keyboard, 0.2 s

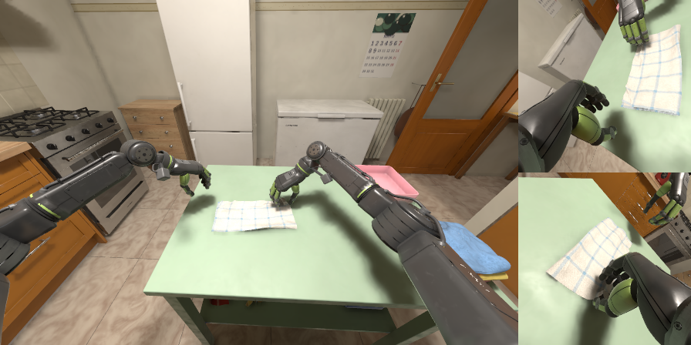R 97 475 468, 0 100 1, -99 0 -17, 34, tips 15 21 125, 22 70 126, 4 71 125, -13 71 122, -28 73 109. L -213 407 464, 6 100 6, -75 9 -66, 40, tips 15 -19 124, 21 -74 126, 4 -75 125, -12 -75 121, -28 -77 109. Base. Camera 1308, 0 58 81, 100 0 0

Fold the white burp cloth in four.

R> d4 r1 w3 e2 z3 thumb 1 3 0 index -1 1 -1 middle 0 -1 0 ring 1 0 -1 little 0 1 0
